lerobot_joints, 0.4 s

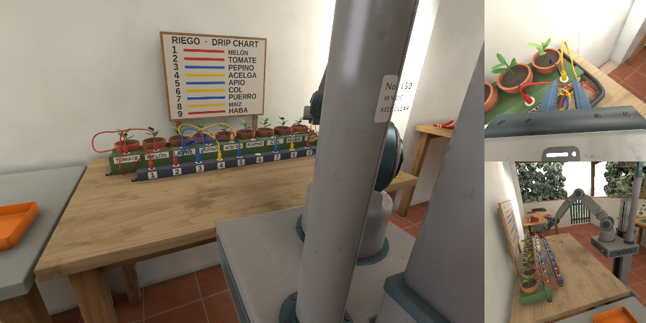R joints 39 40 12 101 12 -21 -18, 676 -363 153, 74 -44 -50, -51 -86 0, 25. Torso joints 508. Base. Camera -228 299 367, 88 -30 -36, -32 -95 1
{"j1.pos": 39.3, "j2.pos": 39.6, "j3.pos": 11.9, "j4.pos": 101.3, "j5.pos": 12.4, "j6.pos": -21.0, "j7.pos": -17.6, "grip.pos": 22, "t1.pos": 508.2, "forward.pos": 0.0, "left.pos": 0.0, "turn_left.pos": 0.0}

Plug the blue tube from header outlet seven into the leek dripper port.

{"j1.pos": 40.7, "j2.pos": 31.5, "j3.pos": 9.7, "j4.pos": 104.2, "j5.pos": 12.0, "j6.pos": -1.6, "j7.pos": -18.4, "grip.pos": 22, "t1.pos": 508.1, "forward.pos": -0.1, "left.pos": 0.0, "turn_left.pos": 0.0}
